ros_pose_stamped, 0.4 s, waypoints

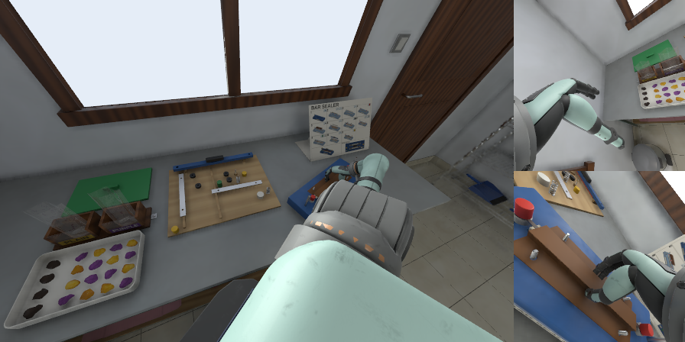R 95 -695 865, 2 0 -100, 98 -18 2, 26, tips 13 19 104, 20 58 106, 5 57 106. L 386 327 1344, 0 0 -100, -100 0 0, 81, tips 13 10 103, 18 -89 104, 3 -90 105. Base. Head -52 44. Camera 69 -66 1450, 41 -57 -72, -79 -62 4
right_pose: {position: {x: 0.0946, y: -0.6954, z: 0.8649}, orientation: {x: 0.769, y: 0.639, z: 0.010, w: 0.006}}
right_gripper: {position: 0.0255}
right_thumb: {thumb_x: 0.0129, thumb_y: 0.0193, thumb_z: 0.1041}
right_index: {index_x: 0.0203, index_y: 0.0577, index_z: 0.1056}
right_middle: {middle_x: 0.0054, middle_y: 0.0572, middle_z: 0.1056}
left_pose: {position: {x: 0.3858, y: 0.3271, z: 1.3445}, orientation: {x: -0.707, y: 0.707, z: -0.001, w: 0.000}}
left_gripper: {position: 0.0806}
left_thumb: {thumb_x: 0.0127, thumb_y: 0.0104, thumb_z: 0.1033}
left_index: {index_x: 0.0178, index_y: -0.0891, index_z: 0.1042}
left_middle: {middle_x: 0.0034, middle_y: -0.0896, middle_z: 0.1052}
base: {forward: 0.0000, left: 0.0000, turn_left: 0.000}
head: {pan: -0.906, tilt: 0.767}

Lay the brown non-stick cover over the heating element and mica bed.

right_pose: {position: {x: 0.0946, y: -0.6954, z: 0.8651}, orientation: {x: 0.769, y: 0.639, z: 0.010, w: 0.006}}
right_gripper: {position: 0.0314}
right_thumb: {thumb_x: 0.0133, thumb_y: 0.0159, thumb_z: 0.1044}
right_index: {index_x: 0.0204, index_y: 0.0610, index_z: 0.1058}
right_middle: {middle_x: 0.0055, middle_y: 0.0606, middle_z: 0.1060}
left_pose: {position: {x: 0.3859, y: 0.3271, z: 1.3444}, orientation: {x: -0.707, y: 0.707, z: -0.001, w: 0.000}}
